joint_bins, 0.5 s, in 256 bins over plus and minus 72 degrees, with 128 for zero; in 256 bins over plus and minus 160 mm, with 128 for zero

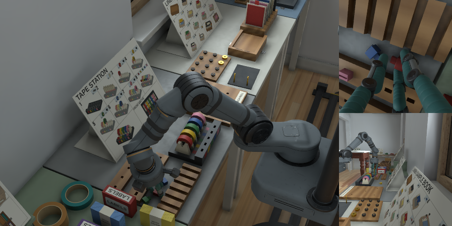R joints -24 -24 39 104 -31 61 -16, 450 249 20, -2 -31 -95, -84 51 -15, 26. Torso joints 669. Base. Camera -16 1084 1232, 33 -67 -67, -90 -44 -1

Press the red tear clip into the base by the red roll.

127 130 112 124 122 151 114 32 128 128 128 128
